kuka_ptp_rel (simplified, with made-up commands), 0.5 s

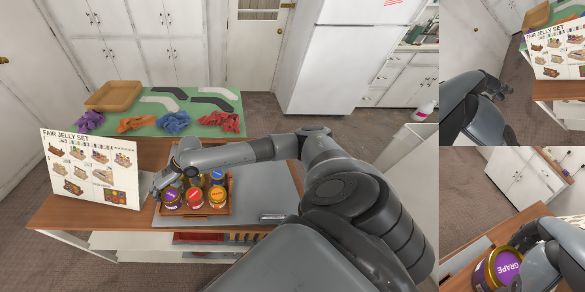R joints 37 59 -59 120 67 -48 -11, 471 -67 120, 0 0 -100, 30 96 0, 62, tips 16 7 123, 27 86 125, 6 86 124, -13 42 57. L joints -3 65 43 133 77 -103 25, 416 421 445, 0 0 -100, -100 0 0, 96, tips 17 13 122, 29 -106 123, 6 -107 125, -18 -107 121. Torso joints 738. Base. Head -35 46. Camera 116 -46 694, 57 -40 -72, -57 -82 0

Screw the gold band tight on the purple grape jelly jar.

R: PTP_REL {A1 1.71, A2 0.18, A3 0.19, A4 -1.12, A5 6.36, A6 -0.81, A7 -7.64}
R: GRIP(66.7)
R: SET_thumb({thumb_x -1.9, thumb_y -17.6, thumb_z 0.9})
R: SET_index({index_x 1.1, index_y 12.3, index_z 0.1})
R: SET_middle({middle_x 0.0, middle_y 8.8, middle_z 0.5})
